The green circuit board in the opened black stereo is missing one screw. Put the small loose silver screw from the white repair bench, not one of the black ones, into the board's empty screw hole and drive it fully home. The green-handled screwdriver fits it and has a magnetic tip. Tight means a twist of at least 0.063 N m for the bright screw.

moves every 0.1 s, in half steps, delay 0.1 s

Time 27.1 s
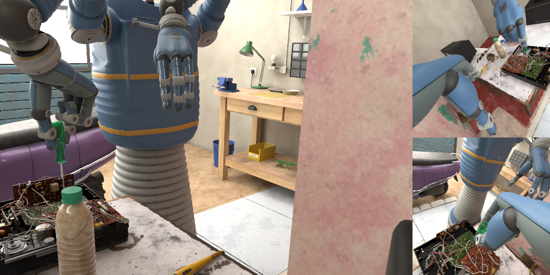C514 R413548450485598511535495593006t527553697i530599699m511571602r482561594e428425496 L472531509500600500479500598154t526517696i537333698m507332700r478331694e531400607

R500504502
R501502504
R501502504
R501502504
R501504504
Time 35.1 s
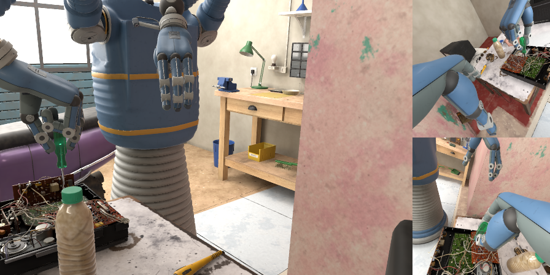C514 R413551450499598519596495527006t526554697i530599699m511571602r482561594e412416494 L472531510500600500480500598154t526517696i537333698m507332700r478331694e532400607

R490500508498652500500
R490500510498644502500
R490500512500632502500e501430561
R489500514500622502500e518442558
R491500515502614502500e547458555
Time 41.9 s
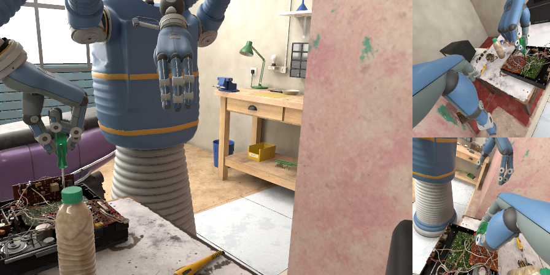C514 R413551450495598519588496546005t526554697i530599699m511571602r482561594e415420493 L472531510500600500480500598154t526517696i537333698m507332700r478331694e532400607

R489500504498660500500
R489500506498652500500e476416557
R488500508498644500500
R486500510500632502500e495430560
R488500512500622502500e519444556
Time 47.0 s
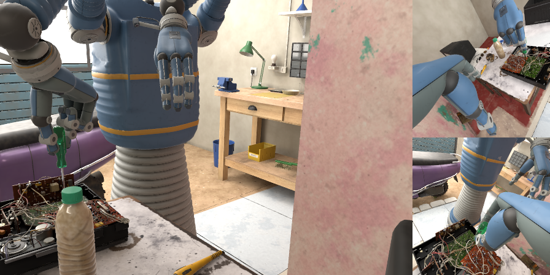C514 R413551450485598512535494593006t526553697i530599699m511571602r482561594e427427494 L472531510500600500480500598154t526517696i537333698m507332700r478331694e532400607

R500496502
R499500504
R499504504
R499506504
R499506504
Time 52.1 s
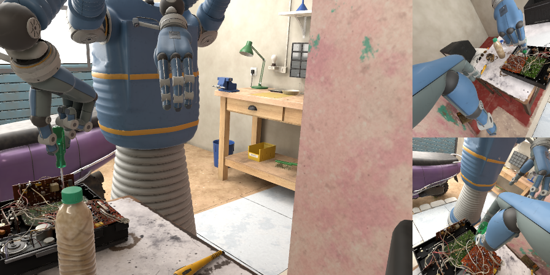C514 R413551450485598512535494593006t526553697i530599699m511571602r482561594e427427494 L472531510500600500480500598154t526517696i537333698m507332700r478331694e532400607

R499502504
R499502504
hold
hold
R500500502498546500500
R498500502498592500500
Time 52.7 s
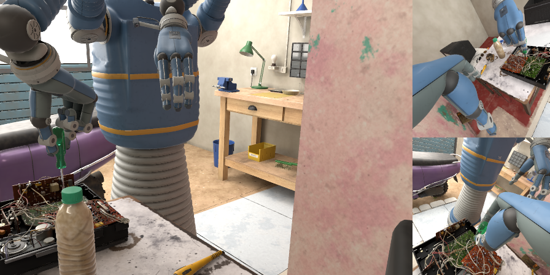C514 R413552450485598512535494593006t526553697i530599699m511571602r482561594e426427493 L472531510500600500480500598154t526517696i537333698m507332700r478331694e532400607

R494500501498634500500e404472481
R490502500498652498500
R489500502498660498500
R491500503498662498500e418420526
R493500505498662498500
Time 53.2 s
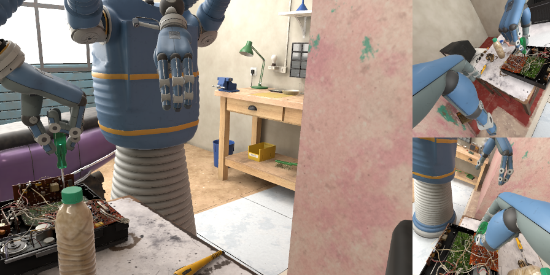C514 R413552450496598519589495546006t526554697i530599699m511571602r482561594e413420493 L472531510500600500480500598154t526517696i537333698m507332700r478331694e532400607

R493500505498660498500
R493500507498652500500
R490500508498644500500e489420561
R490500510500632502500e495428560
R490500512500620502500
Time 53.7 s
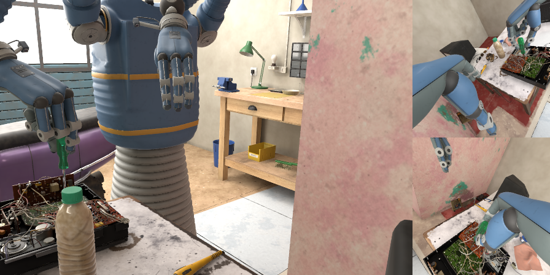C514 R414552449515598513586493450005t526554697i530600699m511571602r482561594e405402503 L472531510500600500480500598154t526517696i537333698m507332700r478331694e532400607

R491500515502612502500
R493500515502606502500
R495500515502604502500e639498555
R498500514502604502500
R498498514499592504500
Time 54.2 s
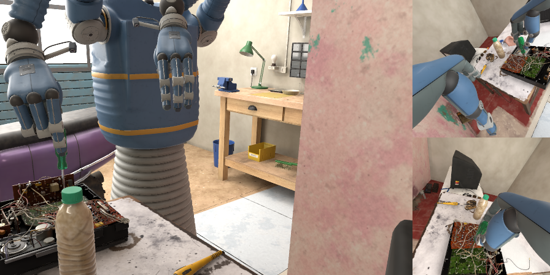C514 R413552449520598500529494405006t526554697i530600699m511571602r482561594e414393514 L472531510500600500480500598154t526517696i537333698m507332700r478331694e532400607

R498490512500564502500
R498486510500524502500
R495486505500476502500
R496488499500436502500e377484450
R496492497500412500500e335486432
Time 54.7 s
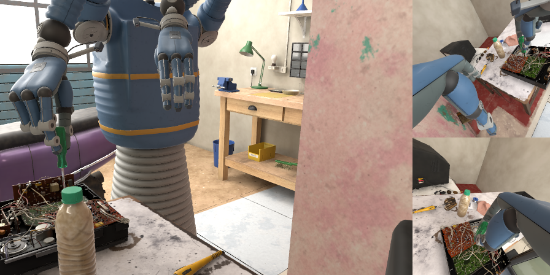C514 R413551450518598493493494400006t526553697i530600699m511571602r482561594e432393523 L473531510500600500480500598154t526517696i537333698m507332700r478331694e532400607

R498494498500402500500e323496430
R500494500500400498500e357514434
R500494500498396498500e429542431
R498494500500390500500e470566426
R500496502500382500500
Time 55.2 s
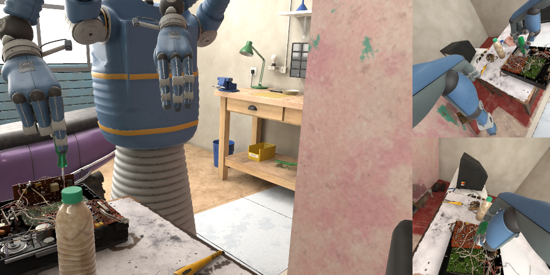C514 R413550449518598503550494414006t526553697i530600699m511571602r482561594e406392513 L472531510500600500480500598154t526517696i537333698m507332700r478331694e532400607

R499498504502370500500
R497500506502360500500
R495498505502354500500
R497498506502350500500
R499496504502350500500
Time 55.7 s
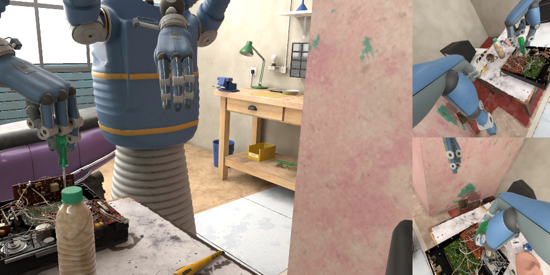C514 R413550449509598515598494479006t526553697i530599699m511571602r482561594e406405500 L472531510500600500480500598154t526517696i537333698m507332700r478331694e532400607

R503496505502348500500
R503496505502348500500e570604460
R505496505502352500500
R503496505502374500500
R503498505502404500500
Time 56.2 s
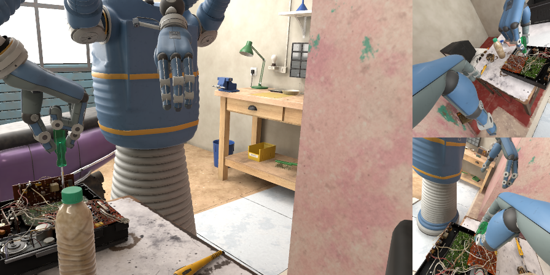C514 R413551450492598516572494570006t526553697i530599699m511571602r482561594e416421493 L473531510500600500480500598154t526517696i537333698m507332700r478331694e532400607

R501498504502440502500
R501500504e534540494
R500500502e526540492
R500500502e524538492
R501500504
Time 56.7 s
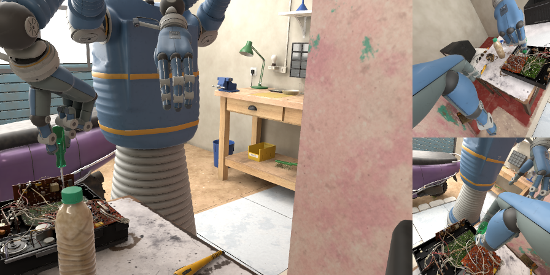C514 R413551450486598512535494593006t526553697i530599699m511571602r482561594e426427494 L472531510500600500480500598154t526517696i537333698m507332700r478331694e532400607

R501502504
R501502504500500500500
R499502504
R499502504
hold
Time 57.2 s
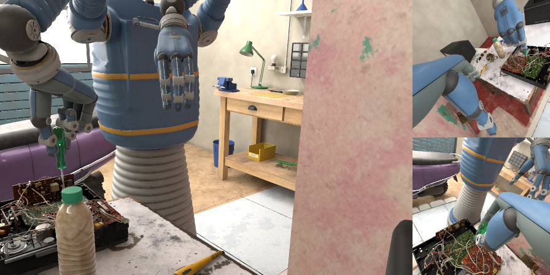C514 R413552450485598512535494593006t526553697i530599699m511571602r482561594e429429494 L473531510500600500480500598154t526517696i537333698m507332700r478331694e532400607

hold
R498502502500546500500
R496502501500592500500
R492502501500634500500e405474477
R490502500498652498500e400450490
R492502501498660498500e410432506
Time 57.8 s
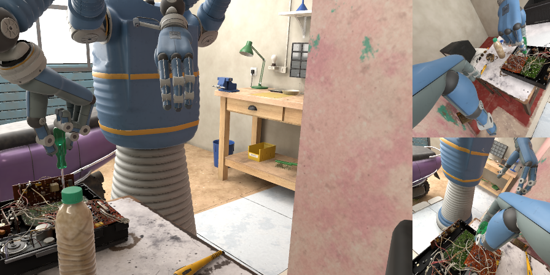C514 R413552450489598516563494577006t526554697i530599699m511571602r482561594e423427492 L473531510500600500480500598154t526517696i537333698m507332700r478331694e532400607

R493500503498662498500e427420524
R493500505498662498500
R493500507498660500500
R491500506498652500500
R490500508498644502500
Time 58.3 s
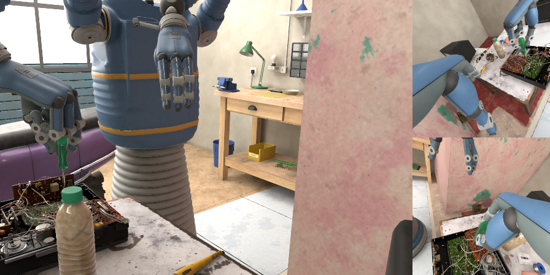C514 R413552449509598517599493486005t526554697i530599699m511571602r482561594e410411497 L473531510500600500480500598154t526517696i537333698m507332700r478331694e532400607

R490500510500632502500e506432560
R492500513500622502500
R493500515500614502500
R495500515500610502500
R495500515502610502500e631498564
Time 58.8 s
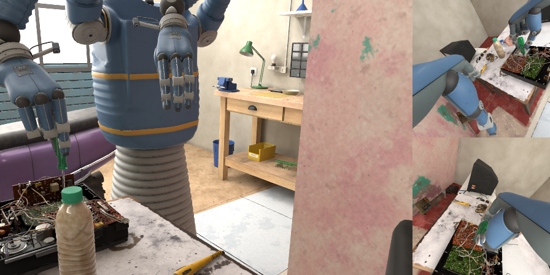C514 R413552449519598504553493416005t526554697i530600699m511571602r482561594e412397510 L472531510500600500480500598154t526517696i537333698m507332700r478331694e532400607

R497500516502610502500e659514575
R498496514502590502500e644518570
R498488514500560502500e596510555
R496486510500510502500e516498513
R497486504500462502500e428488469
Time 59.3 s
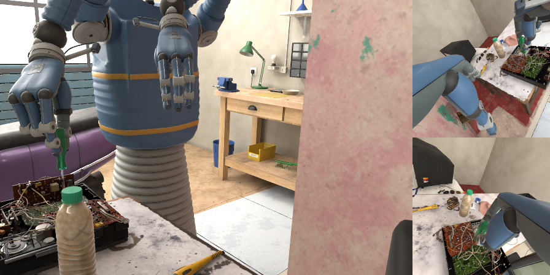C514 R413552450518598493493494400006t526553697i530600699m511571602r482561594e435396523 L473531510500600500480500598154t526517696i537333698m507332700r478331694e532400607

R496490499500424500500e365484434
R496494497500402500500e333490420
R499494496500394498500e356510420
R500494500500392498500e418540423
R500494502500388498500e455562423
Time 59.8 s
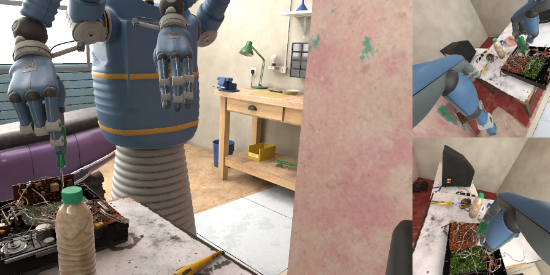C514 R413551449518598500531494405006t526553697i530599699m511571602r482561594e418393516 L472531509500600500480500598154t526517696i537333698m507332700r478331694e532400607

R501496504500380498500
R499498504502370500500
R497498504502360500500
R495498503502354500500
R497498504502350498500
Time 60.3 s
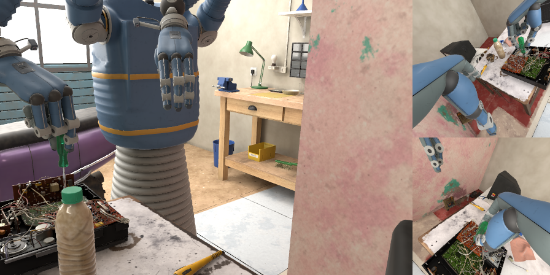C514 R414551449513598513589494456006t526553697i530600699m511571602r482561594e411404503 L473531510500600500480500598154t526517696i537333698m507332700r478331694e532400607

R499496504502350498500
R503496507502348498500
R503496507502348500500
R505496507502348500500
R505496505502366500500e577576489
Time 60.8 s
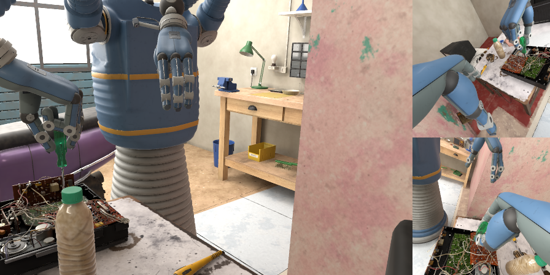C514 R413551450497598518587494549006t526553697i530599699m511571602r482561594e416420493 L472531510500600500480500598154t526517696i537333698m507332700r478331694e532400607

R503496505504394501500
R501498504504430503500
R499500504
hold
R502500502
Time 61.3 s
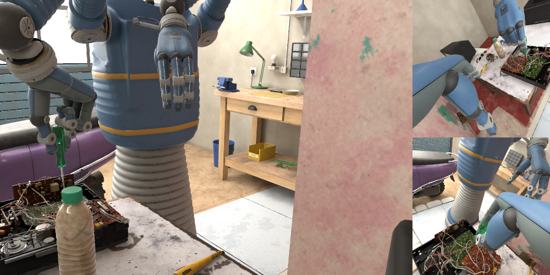C514 R413551450486598513537493593006t526553697i530599699m511571602r482561594e428428494 L473531510500600500480500598154t526517696i537333698m507332700r478331694e532400607

R501500504
R501500504
R501502504
R499502504
R499502504
